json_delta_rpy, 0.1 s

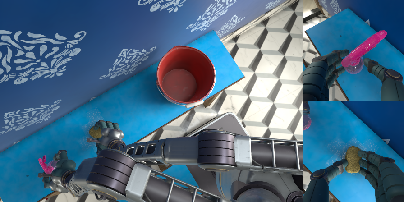R 599 560 650, 46 25 -85, 68 -72 15, 40, tips 0 -35 232, 37 27 234, 0 33 235, -37 29 234. L 570 852 676, 39 46 -80, 77 -64 0, 73, tips 0 52 232, 37 -28 234, 0 -49 234, -37 -44 235. Camera 455 343 1996, 12 -8 -99, -51 -86 1

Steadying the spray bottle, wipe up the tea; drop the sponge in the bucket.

{"right": {"position": {"x": 6.3, "y": -5.9, "z": 0.0}, "grip": 0.12, "thumb": {"thumb_x": 0.0, "thumb_y": 2.3, "thumb_z": -0.9}, "index": {"index_x": 0.0, "index_y": -2.3, "index_z": 0.0}, "middle": {"middle_x": 0.0, "middle_y": -1.6, "middle_z": 0.0}, "ring": {"ring_x": 0.0, "ring_y": -1.5, "ring_z": -0.1}}, "left": {"position": {"x": -0.1, "y": 0.2, "z": 0.4}, "grip": 0.29}}
